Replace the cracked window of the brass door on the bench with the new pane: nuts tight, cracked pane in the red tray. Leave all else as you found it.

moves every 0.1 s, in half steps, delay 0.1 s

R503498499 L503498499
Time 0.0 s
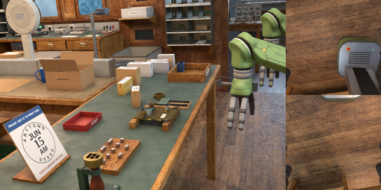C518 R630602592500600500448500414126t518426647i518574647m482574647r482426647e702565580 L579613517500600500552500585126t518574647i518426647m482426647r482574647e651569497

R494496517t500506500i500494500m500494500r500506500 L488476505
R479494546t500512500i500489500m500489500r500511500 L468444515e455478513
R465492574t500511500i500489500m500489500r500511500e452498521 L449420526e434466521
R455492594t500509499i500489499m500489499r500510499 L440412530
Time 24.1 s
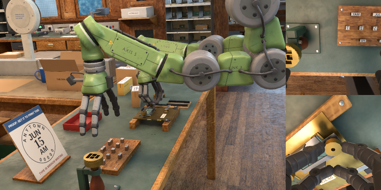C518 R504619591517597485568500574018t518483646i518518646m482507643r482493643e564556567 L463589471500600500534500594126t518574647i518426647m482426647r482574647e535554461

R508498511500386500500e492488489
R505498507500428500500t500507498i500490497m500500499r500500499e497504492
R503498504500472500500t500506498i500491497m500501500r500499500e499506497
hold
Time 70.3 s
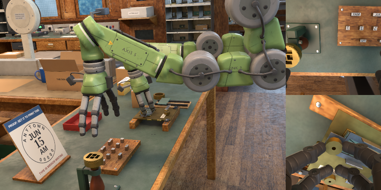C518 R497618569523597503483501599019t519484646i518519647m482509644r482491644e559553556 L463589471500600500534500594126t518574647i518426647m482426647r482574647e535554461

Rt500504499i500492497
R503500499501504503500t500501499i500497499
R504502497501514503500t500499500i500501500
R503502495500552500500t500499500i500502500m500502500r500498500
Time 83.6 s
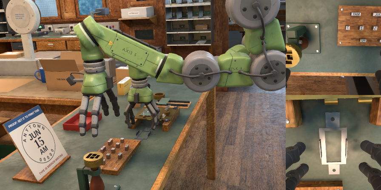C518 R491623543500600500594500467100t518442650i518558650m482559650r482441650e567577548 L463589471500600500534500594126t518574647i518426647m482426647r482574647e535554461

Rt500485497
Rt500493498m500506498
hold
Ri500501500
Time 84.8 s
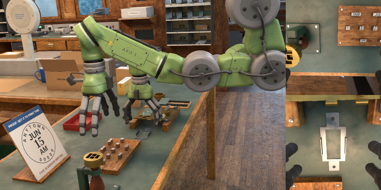C518 R492618544500600500594500467094t518443647i518554647m482554647r482447647e567575548 L463589471500600500534500594126t518574647i518426647m482426647r482574647e535554461

R508478533t500506500i500489498m500489498r500512497
R508482542t500508500i500488493m500488493r500512492
R508488546t500508500i500488488m500488488r500513487
R510490547t500509497i500495493m500495493r500505493
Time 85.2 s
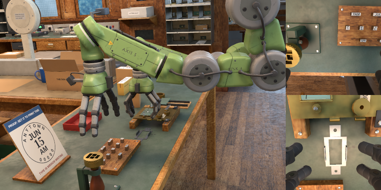C518 R493615552500600500594500467070t518452647i518538640m482538640r482463639e567573551 L463589471500600500534500594126t518574647i518426647m482426647r482574647e535554461

R510494547t500509493i500496493m500496493r500504493
R510496547t500509491i500497495m500497495
R508498546t500506492
R508498546t500504494
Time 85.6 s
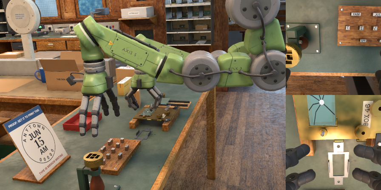C518 R494614562500600500594500467054t518463638i518533633m482533633r482467633e569572554 L463589471500600500534500594126t518574647i518426647m482426647r482574647e535554461

R510502547t500503495
R510504547t500503498i500498499m500498499r500502499
R510506547t500505501i500492497m500492497r500509497
R508508546t500501499i500501500m500501500r500500499
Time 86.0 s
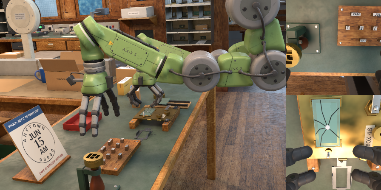C518 R496615572500600500594500467047t518467634i518531631m482530631r482469631e569572557 L463589471500600500534500594126t518574647i518426647m482426647r482574647e535554461

R509512545t500500498r500498501
R508518538
R505520525
R504528515r500499500
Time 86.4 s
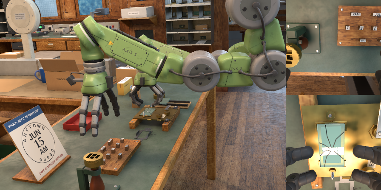C518 R497618580500600500594500467049t518468632i518533632m482533632r482468632e569574559 L463589471500600500534500594126t518574647i518426647m482426647r482574647e535554461

R504538506
R504540500
R503530499
R501518498
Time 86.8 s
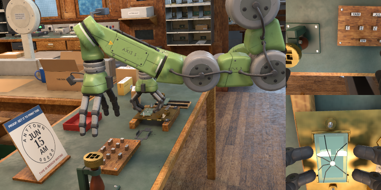C518 R497625581500600500594500467050t518467632i518533632m482533632r482467632e570576559 L463589471500600500534500594126t518574647i518426647m482426647r482574647e535554461

hold
hold
hold
R503504499t500502498i500497499m500497499r500502499
R503506499t500504498i500494499m500494499r500505499
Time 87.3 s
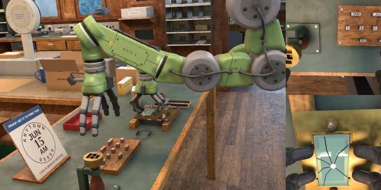C518 R497627581500600500594500467050t518468632i518533632m482533632r482468632e570577559 L463589471500600500534500594126t518574647i518426647m482426647r482574647e535554461

Rt500504499
Ri500495500m500495500r500505500
Rt500502500i500499500m500499500r500501500
Rt500505499i500496499m500496499r500504499
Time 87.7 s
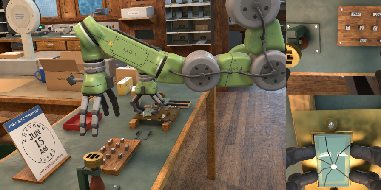C518 R497627581500600500594501467039t518473631i518528630m482528630r482472630e570577559 L463589471500600500534500594126t518574647i518426647m482426647r482574647e535554461

Rt500508497i500492497m500492497r500508497
Rt500509497i500489496m500489496r500511496
R504498500
R504492500
R504484500t500506498i500492498m500492498r500507498
R504476500i500493498m500493498
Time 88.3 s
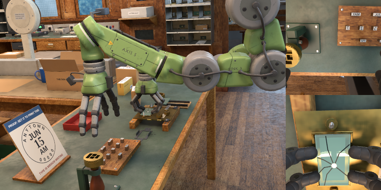C518 R497626581500600500594500467037t518473631i518526630m482526630r482473630e570577559 L463589471500600500534500594126t518574647i518426647m482426647r482574647e535554461

R503466499t500507496i500492497
R501460498500504500500m500491497r500508497
R495456497500528500500
R485452495500554500500
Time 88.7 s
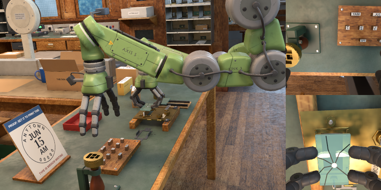C518 R497618581500600500591500459037t518473631i518527630m482527630r482474630e569574559 L463589471500600500534500594126t518574647i518426647m482426647r482574647e535554461

R466450488500576500500
R449450481500590500500e443470503
R437454478500596500500e436464502
R435460474500596500500e433462500
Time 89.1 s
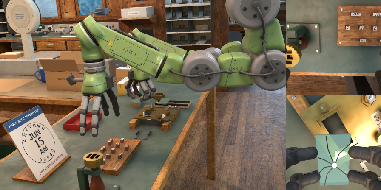C518 R489609578500600500558500419037t518473631i518527630m482527630r482474630e562570560 L463589471500600500534500594126t518574647i518426647m482426647r482574647e535554461

R433466473500596500500e435466501
R435470474499596502500
R449476481499586502500e451478500
R466484488499570502500
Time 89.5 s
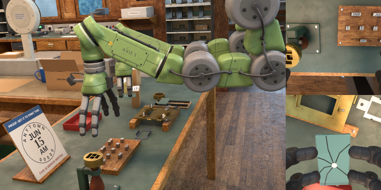C518 R474603573501600500493500400037t518473631i518527630m482527630r482474630e548563560 L463589471500600500534500594126t518574647i518426647m482426647r482574647e535554461

R486492493499540502500
R499496497499516502500
hold
R504498502
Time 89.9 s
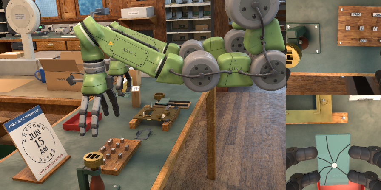C518 R471602571500600499467500405037t518473631i518527630m482527630r482474630e544561559 L463589471500600500534500594126t518574647i518426647m482426647r482574647e535554461

B501500500
B506501500
B516503500
B527505501
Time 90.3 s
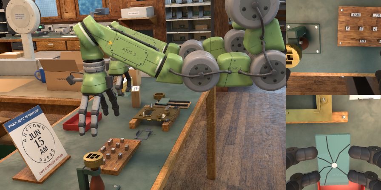C518 R469601572500600499468499405037t518473631i518527630m482527630r482474630e541561560 L462588471500600500534500594126t518574647i518426647m482426647r482574647e532554462

B537506501
B544507501
B547508501
B546508501
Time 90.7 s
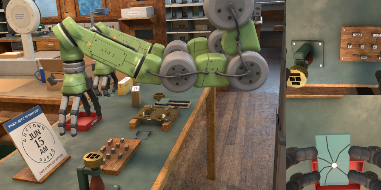C518 R450602575500600499468499405037t518473631i518527630m482527630r482474630e523561563 L443589474500600500534500594126t518574647i518426647m482426647r482574647e514554465

B542507501
B535506501
B525504501
B514502501
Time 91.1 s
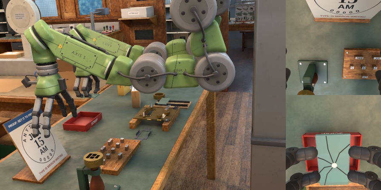C518 R434602577501600499468500405037t518473631i518527630m482527630r482474630e508561565 L427589476500600500533500594126t518574647i518426647m482426647r482574647e500554467

hold
hold
hold
hold
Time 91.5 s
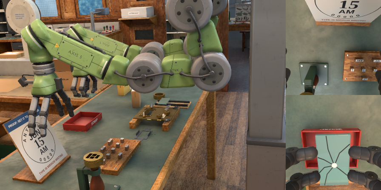C518 R434601577500600499468499405037t518473631i518527630m482527630r482474630e507561566 L428588476500600500533500594126t518574647i518426647m482426647r482574647e499554467

hold
hold
hold
hold
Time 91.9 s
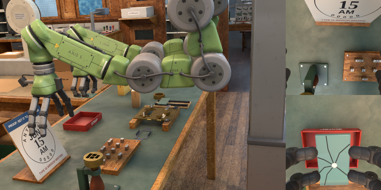C518 R433602577500600499468499405037t518473631i518527630m482527630r482474630e507561566 L426589476500600500533500594126t518574647i518426647m482426647r482574647e498554467

hold
R496512504
R483532512
R471560519500502500500
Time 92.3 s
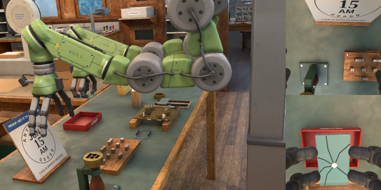C518 R432605578500600499469499405037t518473631i518527630m482527630r482474630e505562566 L427589476500600500533500594126t518574647i518426647m482426647r482574647e499554467

R466580519
R475580514501502503500t500508496i500491496m500490495r500507498
R490570506
R501558503
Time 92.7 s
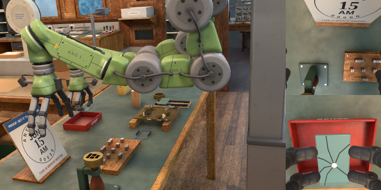C518 R426621581501600500467500405037t518473631i518527630m482527630r482474630e502566568 L426589476500600500533500594126t518574647i518426647m482426647r482574647e499554467

R504552500
R504544500
R503538499
R502528501
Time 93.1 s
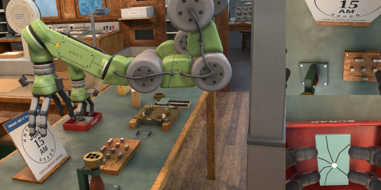C518 R426631581500600500467500406037t518473631i518527630m482527630r482474630e503569568 L427589476500600500533500594126t518574647i518426647m482426647r482574647e499554467

R503518499
hold
R504500500
hold
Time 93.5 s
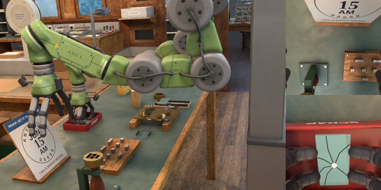C518 R426634581500600500467500405037t518473631i518527630m482527630r482474630e503570567 L427589476500600500533500594126t518574647i518426647m482426647r482574647e498554467

hold
Rt500506497i500493498m500493497r500505499
R500496500t500502499i500498499m500497499r500502500
Rt500499500i500501500m500501500r500499500
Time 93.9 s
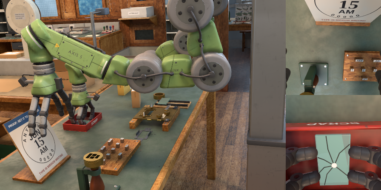C518 R426634581500600500467500406037t518473631i518527630m482527630r482474630e503570567 L427589476500600500533500594126t518574647i518426647m482426647r482574647e498554467

R503496499t500498500m500502500
R504490500t500497500i500503500m500503500r500497500
R504482500t500496500i500504500m500504500r500496500
R503470499r500496500
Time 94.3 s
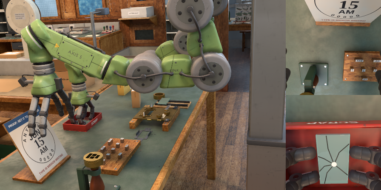C518 R426632581500600500467500406041t518471631i518528630m482529630r482472630e503570567 L427589476500600500533500594126t518574647i518426647m482426647r482574647e499554467

R503462499
R502450501
R504442502501496498500
R506434501501474498500
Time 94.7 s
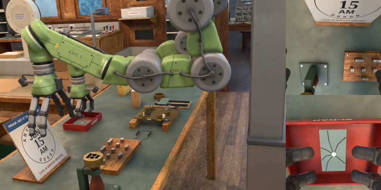C518 R426622581500600500468500405046t518469630i518531630m482531630r482469630e503567567 L427589476500600500533500594126t518574647i518426647m482426647r482574647e498554467

R515430501500446500500
R535420506500422500500
R557416511501408498500
R581428513501404498500
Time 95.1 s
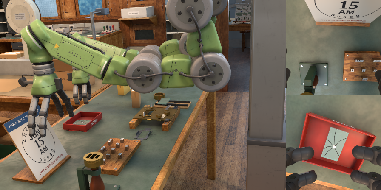C518 R433606582499600500519501402046t518469630i518531630m482531630r482469630e507563568 L427589476500600500533500594126t518574647i518426647m482426647r482574647e498554467

R599448516499402497500
R609476519500402496500
R607494518500404496500
R586508516499412497500
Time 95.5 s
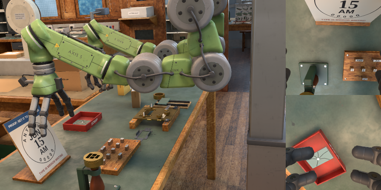C518 R454599585499600500578501437046t518469630i518531630m482531630r482469630e525561566 L427589476500600500533500594126t518574647i518426647m482426647r482574647e498554467

R557512511501428498500
R529510505501458498500
L500500500
hold
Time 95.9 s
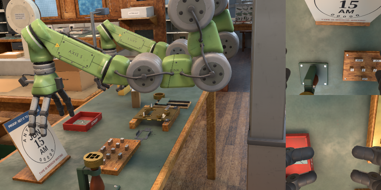C518 R461601587499600500594501467046t518469630i518531630m482531630r482469630e532560566 L427589476500600500533500594126t518574647i518426647m482426647r482574647e498554467

R503500499501500498500
hold
hold
hold
